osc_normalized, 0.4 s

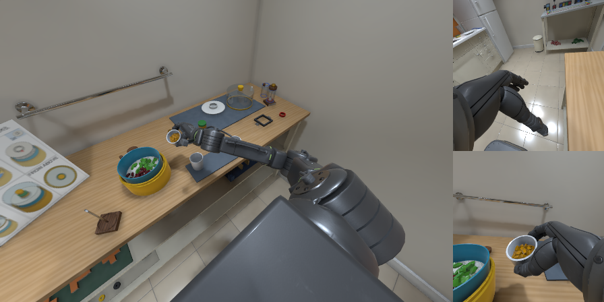R 587 -183 163, 54 48 -69, 84 -37 39, 50, tips 13 7 105, 20 70 105, 6 70 105, -9 36 47, -18 35 43. L 340 361 151, 36 20 -91, 59 -81 5, 81, tips 13 10 103, 18 -89 104, 3 -90 105, -11 -90 102, -24 -88 86. Base. Head -40 49. Camera 113 -51 589, 50 -43 -75, -64 -77 0

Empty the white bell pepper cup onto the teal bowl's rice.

[0.161, 0.252, 0.044, -0.229, -0.013, 0.404, 0.12, 0.000, 0.000, 0.000, 0.000, 0.000, 0.000, 0.000, 0.000, 0.000, 0.000, 0.000, 0.000, 0.000, 0.000, 0.000, 0.000, 0.000, 0.000, 0.000, 0.000, 0.000, -1.00, 0.000, 0.000, 0.000, 0.000, 0.000, 0.000, 0.000, 0.000, 0.000, 0.000, 0.000, 0.000, 0.000, 0.000, 0.000, 0.000, 0.000, 0.000, 0.000, 0.000]
